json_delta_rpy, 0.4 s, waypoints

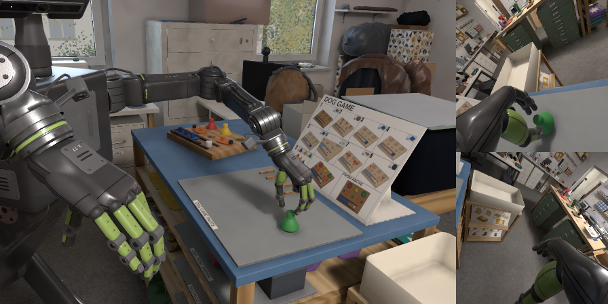R 376 -318 258, 0 0 -100, 100 0 0, 96, tips 15 -12 123, 21 106 124, 4 106 125, -13 107 122, -28 104 102. L 561 185 76, -1 0 -100, -93 37 1, 31, tips 15 -24 125, 24 -70 126, 6 -70 125, -10 -40 66, -21 -39 59. Base. Camera 594 -638 526, -22 91 -36, 97 25 4

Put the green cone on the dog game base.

{"right": {"position": {"x": 0.3, "y": 0.0, "z": -0.1}, "rotation": {"roll": -0.1, "pitch": 0.0, "yaw": 0.0}}, "left": {"position": {"x": 3.0, "y": -0.5, "z": -22.7}, "rotation": {"roll": 0.0, "pitch": -0.1, "yaw": 0.0}, "thumb": {"thumb_x": -0.1, "thumb_y": -0.5, "thumb_z": 0.0}, "index": {"index_x": -0.5, "index_y": 0.3, "index_z": 0.0}, "middle": {"middle_x": 0.0, "middle_y": 0.1, "middle_z": 0.0}, "ring": {"ring_x": -0.1, "ring_y": -0.6, "ring_z": -0.6}, "little": {"little_x": 0.1, "little_y": -0.6, "little_z": -0.6}}, "base": {"forward": 0.0, "left": 0.1, "turn_left": 0.0}}
